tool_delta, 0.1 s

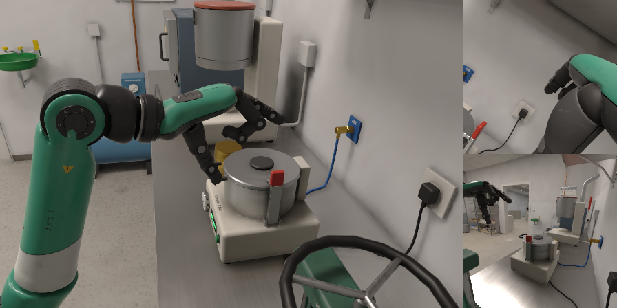R 33 257 499, 59 77 25, 70 -64 30, 86, tips 21 -14 151, 21 130 153, 9 54 93. Camera 616, 2 48 88, 100 -3 0

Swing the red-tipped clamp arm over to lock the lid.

done
